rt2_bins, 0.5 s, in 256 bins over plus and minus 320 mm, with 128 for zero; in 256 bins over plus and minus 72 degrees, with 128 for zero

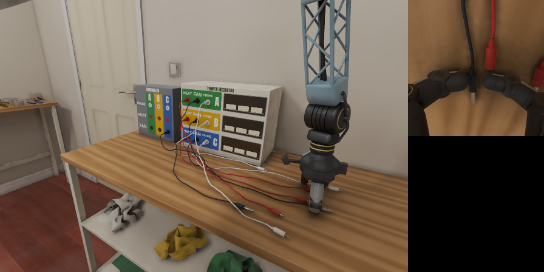R 651 -352 828, 0 -7 -100, 100 7 -1, 16, tips 0 -21 158, 30 122 159, 0 18 160, -30 124 158. Camera 39 -326 1222, 81 49 -33, 53 -85 3

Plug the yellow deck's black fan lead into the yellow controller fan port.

0 129 128 125 128 128 128 228 128 128 128 128 128 128 128 128 128 128 128 128
